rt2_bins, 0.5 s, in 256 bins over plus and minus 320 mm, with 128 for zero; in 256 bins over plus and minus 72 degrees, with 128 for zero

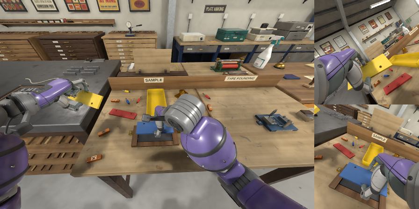R 437 8 947, -2 26 -96, 100 4 -1, 32, tips 14 14 112, 16 79 112, 6 45 62, -10 43 56. L 498 280 1052, 56 -25 -79, -72 32 -61, 28, tips 17 -19 107, 17 -77 109, 6 -45 63, -10 -43 56. Base. Head 0 42. Camera 175 0 1306, 74 0 -67, 0 -100 0

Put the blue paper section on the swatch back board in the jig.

0 128 128 125 129 129 128 209 128 128 128 128 128 128 128 128 128 128 128 128 128 128 128 128 128 128 222 128 128 128 128 128 128 128 128 128 128 128 128 128 128 128 128 128
